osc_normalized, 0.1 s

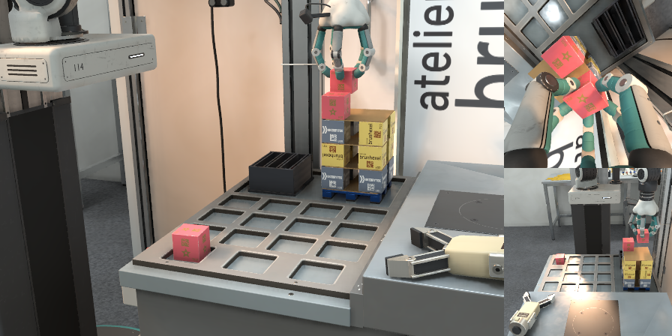R 566 316 259, 0 0 -100, -5 100 0, 47, tips 0 -32 147, 29 -9 146, 18 26 146, -18 25 146, -30 -10 146. Base. Camera 978 -974 446, -43 86 -28, 90 43 -4

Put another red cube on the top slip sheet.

[0.000, 0.010, -0.053, 0.000, 0.000, 0.000, 0.59, 0.000, 0.000, 0.000, 0.000, 0.000, 0.000, 0.000, 0.000, 0.000, -0.008, 0.006, 0.007, 0.007, -0.002, 0.005, 0.000, 0.000, 0.000]
